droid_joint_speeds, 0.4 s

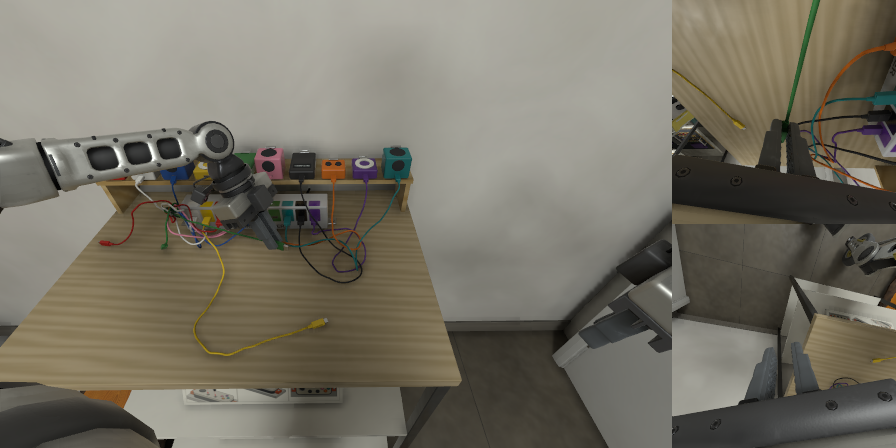R joints 84 54 -79 122 88 -87 16, 392 -167 194, 11 14 -98, -78 63 0, 19. L joints 68 71 -79 93 106 -71 -70, 432 318 94, 2 -42 -91, 100 5 0, 8. Torso joints 465. Base. Head 25 42. Camera 116 35 505, 67 31 -67, 42 -91 0

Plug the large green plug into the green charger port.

[0.00, 0.00, 0.00, 0.00, 0.00, 0.00, 0.00, 0.83, 0.02, 0.04, 0.02, 0.06, 0.02, -0.07, -0.02, 1.00, 0.000, 0.000, 0.000, 0.000, 0.00, 0.00]
